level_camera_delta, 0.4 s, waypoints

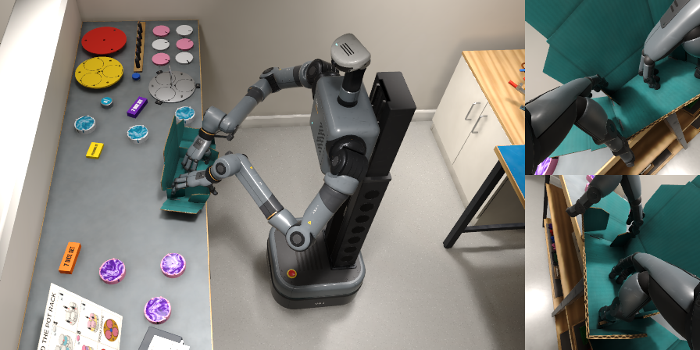R -169 1539 1235, -1 100 0, -65 0 -76, 59, tips 15 9 123, 27 84 124, 6 84 124, -16 84 121. L -165 1499 1090, -6 100 0, 99 6 -11, 96, tips 18 20 119, 32 -129 108, 6 -132 108, -20 -130 105. Base. Camera 2408, 4 79 62, 100 -5 0

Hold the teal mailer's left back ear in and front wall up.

R499517501499500499499t501501500i500500500m500500500r500500500 L497520500500501494500t504468508i500500500m500515508r500500500
